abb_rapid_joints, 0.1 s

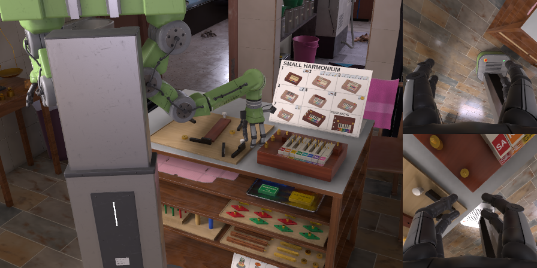R joints 65 -38 71 71 133 130 -127, 214 -492 884, -1 -1 -100, -97 -25 1, 43, tips 19 -29 146, 18 30 147, -18 29 147, -18 -30 146. L joints 25 -35 92 60 70 -160 135, 398 350 1011, 0 0 -100, 0 -100 0, 126, tips 18 74 147, 18 -74 147, -18 -74 147, -18 74 147. Torso joints 769. Base. Camera -1350 -281 1715, 89 0 -45, -2 -100 -4
T_ROB_R: MoveAbsJ [65.3,-38.0,70.7,70.6,132.5,129.8,-126.6], vmax, fine, tool0;
T_ROB_R: g_MoveTo 43.3;
T_ROB_R: Set_thumb [18.7,-29.5,146.5];
T_ROB_R: Set_index [18.4,29.9,146.9];
T_ROB_R: Set_middle [-18.4,29.4,146.8];
T_ROB_R: Set_ring [-18.4,-29.7,146.3];
T_ROB_L: MoveAbsJ [25.4,-35.3,92.3,60.0,70.3,-159.9,134.9], vmax, fine, tool0;
T_ROB_L: g_MoveTo 126.1;
T_ROB_L: Set_thumb [18.4,74.0,146.6];
T_ROB_L: Set_index [18.4,-74.1,146.5];
T_ROB_L: Set_middle [-18.4,-74.1,146.5];
T_ROB_L: Set_ring [-18.4,74.1,146.5];
Set_torso [768.6];
Set_base [0.0,0.0,0.0];

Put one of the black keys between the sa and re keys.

T_ROB_R: MoveAbsJ [55.0,-35.5,69.5,66.7,135.6,125.5,-139.0], vmax, fine, tool0;
T_ROB_R: g_MoveTo 43.2;
T_ROB_R: Set_index [18.4,29.9,146.8];
T_ROB_R: Set_middle [-18.4,29.4,146.7];
T_ROB_R: Set_ring [-18.4,-29.8,146.3];
T_ROB_L: MoveAbsJ [25.5,-35.3,92.3,60.0,70.4,-159.9,134.9], vmax, fine, tool0;
Set_base [-0.1,-0.1,0.0];
